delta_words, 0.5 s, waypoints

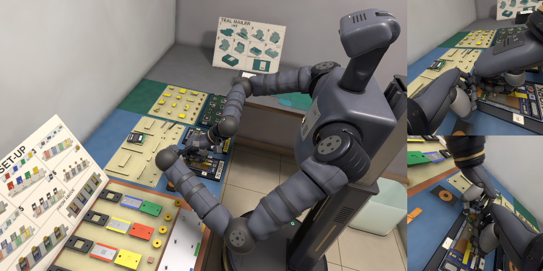R 40 777 750, -1 100 1, -98 -1 20, 0, tips 17 38 106, 19 53 108, 7 44 63, -10 41 57, -21 41 52. L -3 782 742, 40 89 23, 40 5 -91, 0, tips 17 -39 104, 21 -52 107, 7 -45 62, -10 -43 55, -22 -42 50. Base. Camera 790, 7 65 76, 99 -10 0

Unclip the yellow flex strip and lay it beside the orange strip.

R right 1 up 5 tipaway 0t503519488i504483488m500501499r500502499l500501499 L right 0 cw 1t503483489i503515489m500501502r499500501l500500501 B500500500
